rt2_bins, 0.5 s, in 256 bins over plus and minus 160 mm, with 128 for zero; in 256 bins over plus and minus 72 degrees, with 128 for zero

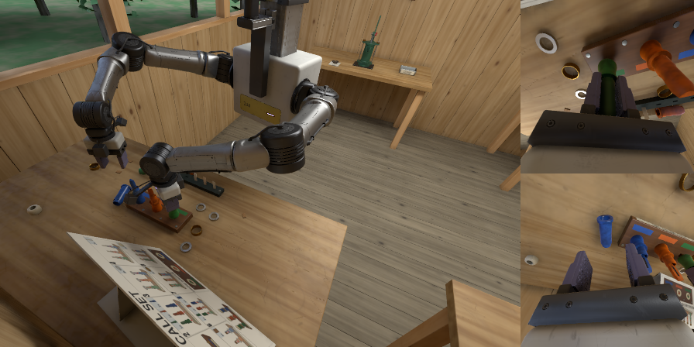R 615 -187 150, 0 0 -100, -67 74 0, 51. L 581 47 95, 0 -1 -100, -30 -95 1, 20. Base. Camera 827 548 692, -61 -43 -67, -62 78 6

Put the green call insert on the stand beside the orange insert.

0 128 128 128 128 128 128 117 128 128 118 129 127 128 168 128 128 128
